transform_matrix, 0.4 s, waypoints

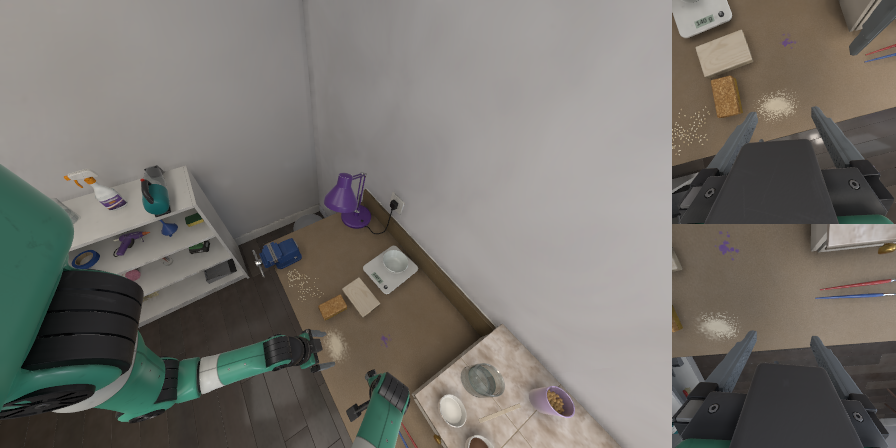R 334 39 164, 0 0 -100, 0 -100 0, 80. L 238 199 166, 48 0 -88, 0 -100 0, 80. Base. Camera 225 70 994, 20 58 -79, 94 -33 0
right matrix: 1.000 0.000 0.000 0.334 0.000 -1.000 0.002 0.039 0.000 -0.002 -1.000 0.164; gripper: 0.080
left matrix: 0.877 0.001 0.481 0.238 0.000 -1.000 0.002 0.199 0.481 -0.002 -0.877 0.166; gripper: 0.080
base: 0.000 0.000 0.000

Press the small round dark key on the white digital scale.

right matrix: 1.000 0.000 0.000 0.334 0.000 -1.000 0.000 0.039 0.000 0.000 -1.000 0.164
left matrix: 0.877 0.000 0.480 0.238 0.000 -1.000 0.000 0.200 0.480 0.000 -0.877 0.166
base: 0.024 0.107 -0.210
